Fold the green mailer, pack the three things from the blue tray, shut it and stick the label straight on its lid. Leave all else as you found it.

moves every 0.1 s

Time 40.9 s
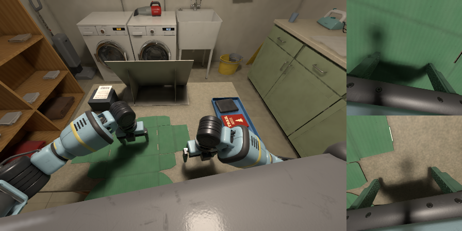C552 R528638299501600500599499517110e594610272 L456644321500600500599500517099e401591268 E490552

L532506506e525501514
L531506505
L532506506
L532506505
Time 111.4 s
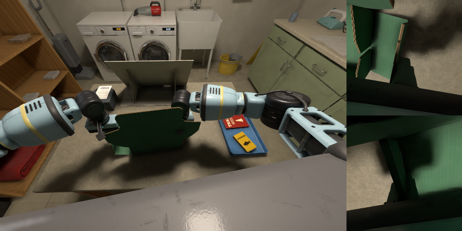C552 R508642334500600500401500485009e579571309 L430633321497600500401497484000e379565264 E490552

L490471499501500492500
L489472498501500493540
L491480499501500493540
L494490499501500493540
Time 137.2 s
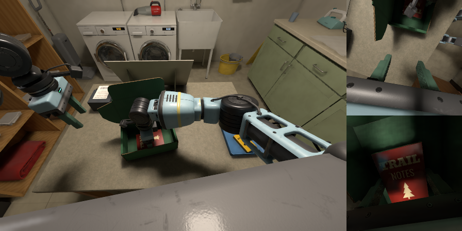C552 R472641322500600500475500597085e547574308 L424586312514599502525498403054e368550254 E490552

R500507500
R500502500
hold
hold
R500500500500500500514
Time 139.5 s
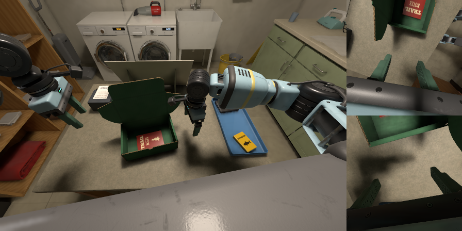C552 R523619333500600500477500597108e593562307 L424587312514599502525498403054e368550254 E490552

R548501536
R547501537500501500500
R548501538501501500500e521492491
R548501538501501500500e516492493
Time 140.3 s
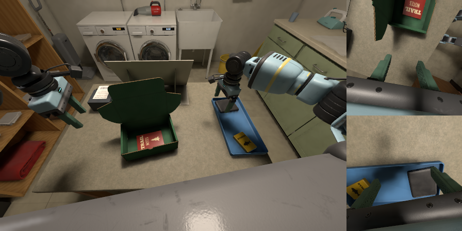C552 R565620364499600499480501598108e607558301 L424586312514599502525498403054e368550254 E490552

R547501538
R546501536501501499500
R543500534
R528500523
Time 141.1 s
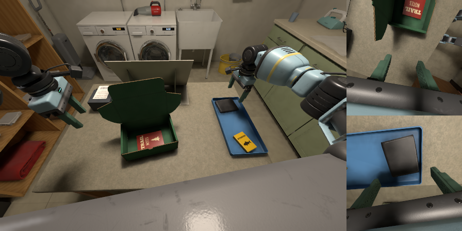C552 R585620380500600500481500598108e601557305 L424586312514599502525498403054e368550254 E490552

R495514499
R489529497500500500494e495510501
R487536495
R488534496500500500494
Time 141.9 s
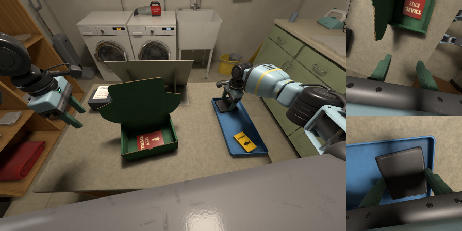C552 R580639379500600500482500598079e596565306 L424586312514599502525498403054e368550254 E490552

R501504496
R501504493499500500494
R502504490
R503504489499500500494
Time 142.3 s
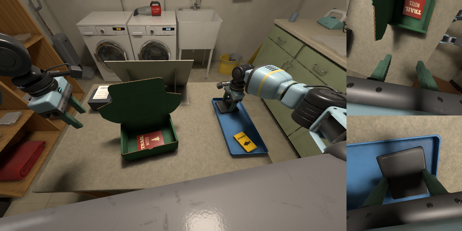C552 R580639376500600500482500598069e599565304 L424586312514599502525498403054e368550254 E490552

R503504490
R502504491499499500494
R502504490
R503503490499500500494
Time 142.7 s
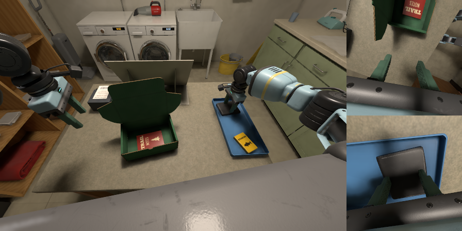C552 R581639372500600500481500598057e603565302 L424586312514599502525498403054e368550254 E490552

R503497493499500500494
R503488497499500500540
R504476502500500501540
R507469504500500501540
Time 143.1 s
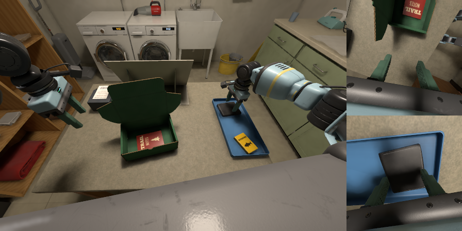C552 R583632371500600500481500598075e607563300 L424586312514599502525498403054e368550254 E490552

R510465506500500500540e504482501
R511465507e503481502
R509475505
R504491501
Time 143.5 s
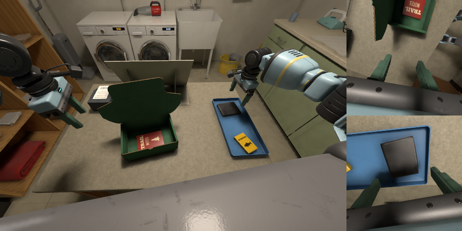C552 R586620374500600500481500598108e608557301 L424586312514599502525498403054e368550254 E490552

hold
hold
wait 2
R494514497500501500500
R489527495
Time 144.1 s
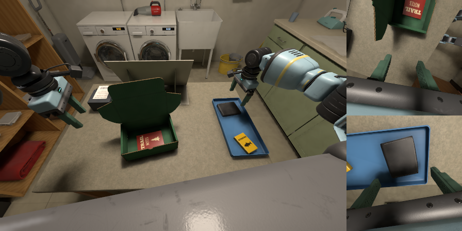C552 R585622373500600500482500598108e608557301 L424586312514599502525498403054e368550254 E490552

R488532494500501500500
R491528496
R494525497500501500500
R498521498
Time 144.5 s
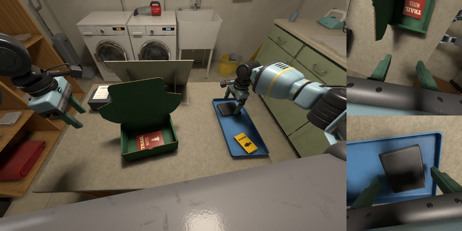C552 R581634371500600500483500599108e606563301 L424586312514599502525498403054e368550254 E490552

R499518499
R500515500
R500514500
R500512500
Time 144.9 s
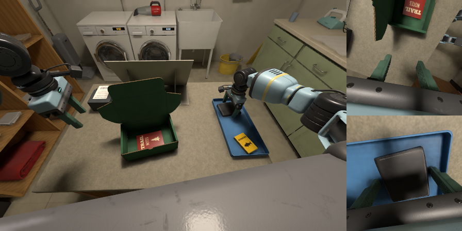C552 R581641371500600500483500599108e604567301 L424586312514599502525498403054e368550254 E490552

R500507500
R500503500
hold
R500501500500500500494
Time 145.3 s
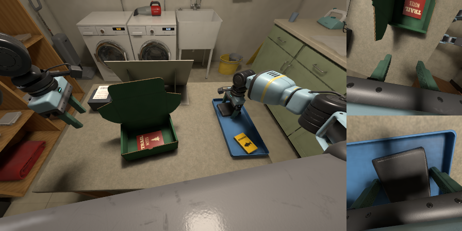C552 R581643371500600500483500599108e604568301 L424586312514599502525498403054e368550254 E490552

hold
R500501500499500500494
hold
R500501500500500500494
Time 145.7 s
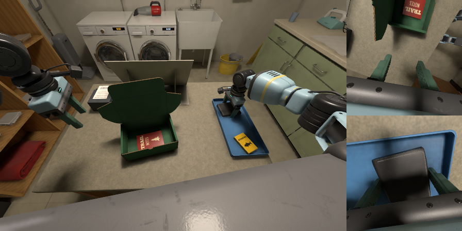C552 R581643371500600500483500599096e603567301 L424586312514599502525498403054e368550254 E490552

hold
R500501499500500500494
hold
hold
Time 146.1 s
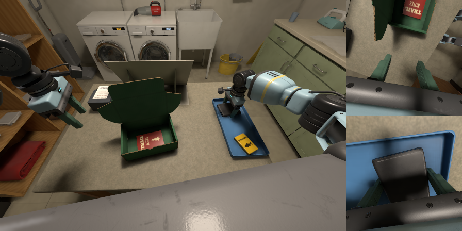C552 R581643371500600500483500599089e604567301 L424586312514599502525498403054e368550254 E490552

hold
R500501500500500500494
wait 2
R500488500
R501475500e507486500
R501463501e509480500
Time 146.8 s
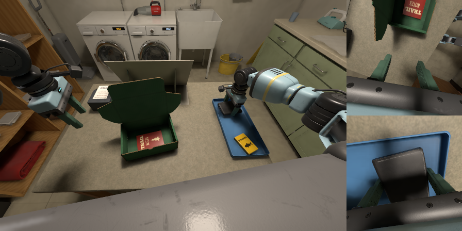C552 R581638371500600500483500599089e605565300 L424586312514599502525498403054e368550254 E490552

R499459500
R493461495
R485466490
R472479481499499500500
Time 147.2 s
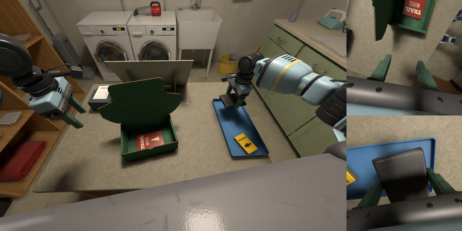C552 R578622369500600500483500599089e610558300 L424587312514599502525498403054e368550254 E490552

R460491473
R455498468500499500500
R453499467500499500500e498500502
R453500467e493500505
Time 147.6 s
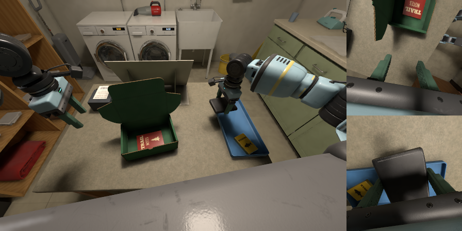C552 R559619357500600500482500598089e610558299 L424587312514599502525498403054e368550254 E490552

R452499466499498500500e489503507
R452499467e485504508
R452500467e482505510
R452499467500499501500e479505511
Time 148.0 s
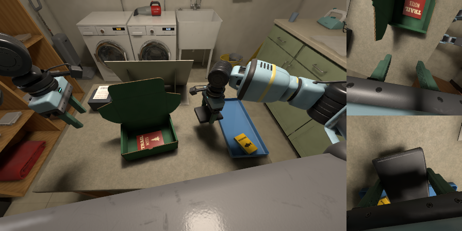C552 R541619344500600500480500598089e604560303 L424586312514599502525498403054e368550254 E490552

R453500466
R452499467500498500500
R451500469
R451499474
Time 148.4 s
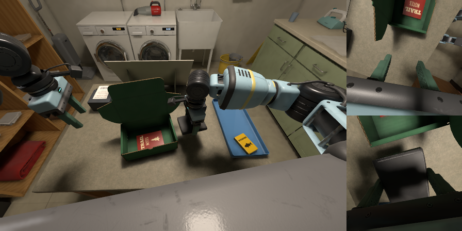C552 R517619328500600500478500598089e591563308 L424586312514599502525498403054e368550254 E490552

R449498481499499501500
R447498489e452500511
R445498494500499500500
R445497497501498500500
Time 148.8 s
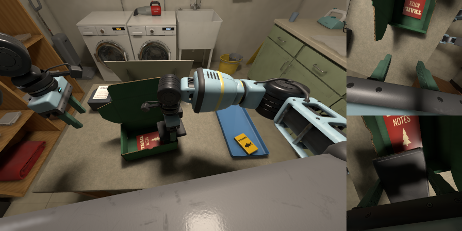C552 R497618323500600499477501597089e570563313 L424586312514599502525498403054e368550254 E490552

R446498498
R453504498
R464514498
R480527499
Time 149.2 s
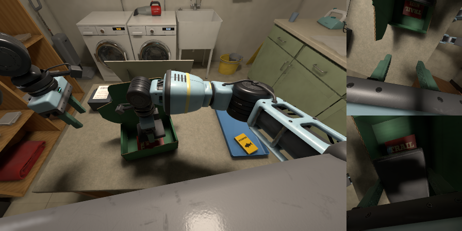C552 R474621322500600500476500597089e550565312 L424586312514599502525498403054e368550254 E490552

R492536500
R499536500
R501530500e498511495
R500521500500499500500
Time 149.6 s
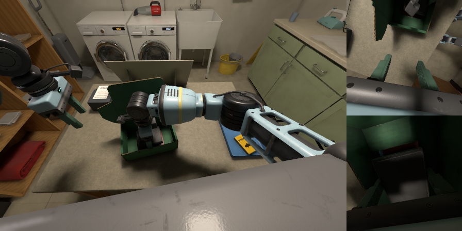C552 R472635322500600500476500597089e547572309 L424586312514599502525498403054e368550254 E490552

R500515500
R501509500
hold
R500499500
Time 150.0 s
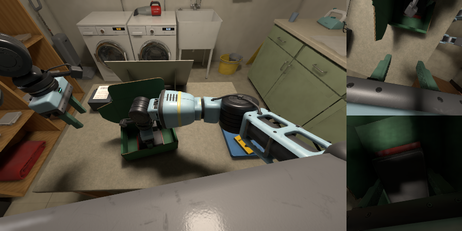C552 R472640322500600500475500597089e547574308 L424587312514599502525498403054e368550254 E490552

hold
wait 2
R500500500500500500517
hold
hold
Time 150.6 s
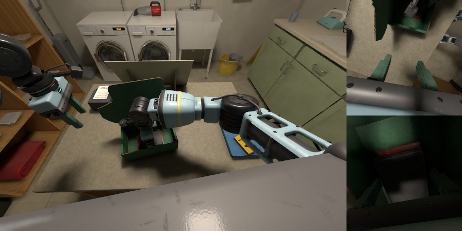C552 R472640322500600500475500597106e547574308 L424587312514599502525498403054e368550254 E490552

hold
hold
hold
R500479500
R501460500500501500494
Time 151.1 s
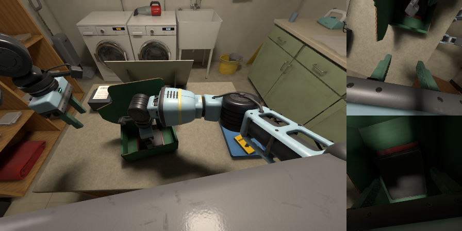C552 R472633322500600500475500597106e547572309 L424587312514599502525498403054e368550254 E490552

R505455500500502500500
R513463499500504500500
R528475499500509500494e529488508
R544488498499515500500
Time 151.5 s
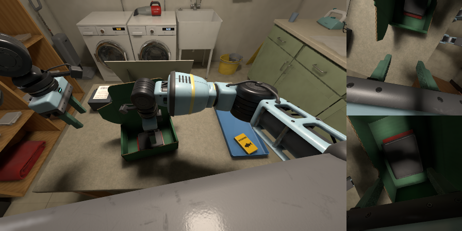C552 R481620321499600500485500599094e555565312 L424587312514599502525498403054e368550254 E490552

R555496497499518499494
R559499496500520499500
R559501495500520500494
R558501496499520500500
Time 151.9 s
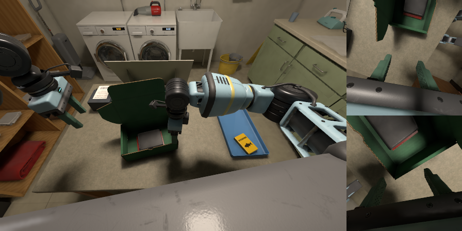C552 R506619319499600500515500599082e579566311 L424586312514599502525498403054e368550254 E490552

R559501496499520499494e557497484
R559501496499520499500e556494480
R560501496500520500500e555495474
R559501496500520500500e554493470
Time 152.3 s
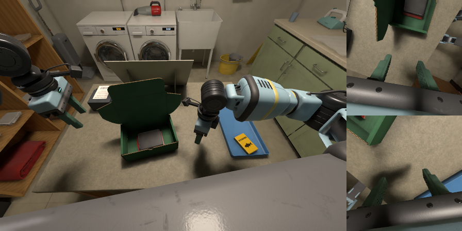C552 R532619317499600500544500590076e604565301 L424586312514599502525498403054e368550254 E490552

R558500496499520499500e550490467
R558501495499520499500e548488463
R559501496500520500500
R559501496500520500500
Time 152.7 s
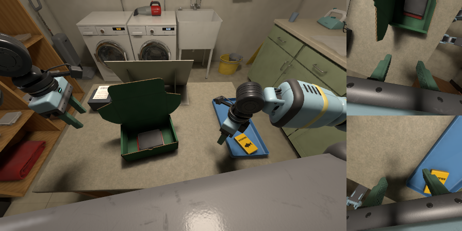C552 R558620315499600500569500572076e625560285 L424587312514599502525498403054e368550254 E490552

R559500496499520499500
R559501496499520499500
R558501496500520500500 L500500500
R554500496500519500500
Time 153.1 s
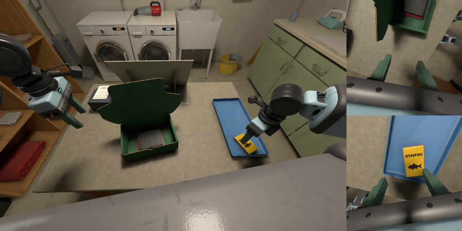C552 R580620313499600500586501552076e639552265 L424586312514599502525498403054e368550254 E490552

R534500498500512500500
R512500500
hold
R499500500
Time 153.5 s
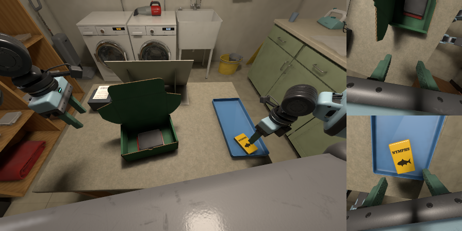C552 R589620313499600500591501542076e642549259 L424587312514599502525498403054e368550254 E490552

R499502501
R498514505
R495526511
R494530512
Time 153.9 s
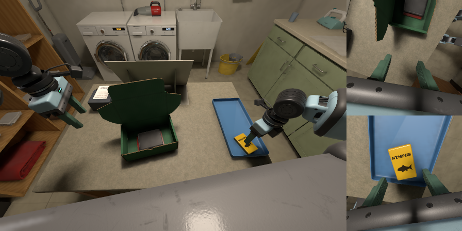C552 R587627316499600500591501542076e640551262 L424586312514599502525498403054e368550254 E490552

R495527510
R497524506
R499521502
R500518500
